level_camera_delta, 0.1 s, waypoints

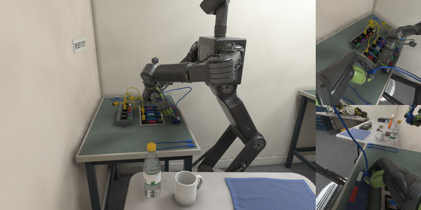R 93 514 1176, 52 85 -5, 0 -6 -100, 0, tips 16 39 124, 17 56 124, 7 45 62, -10 43 56, -22 42 51. L 4 350 1024, 60 68 42, 78 -37 -51, 12, tips 14 -31 125, 24 -57 126, 6 -59 125, -10 -43 56, -22 -42 51. Base. Camera 553, 0 35 94, 100 1 0

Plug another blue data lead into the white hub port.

R502507501500500501500t504536480i506467481m500500500r500500500l501499501 L499500499500500500488t503485495i498509497m500506498r500501500l501501501 B500500500
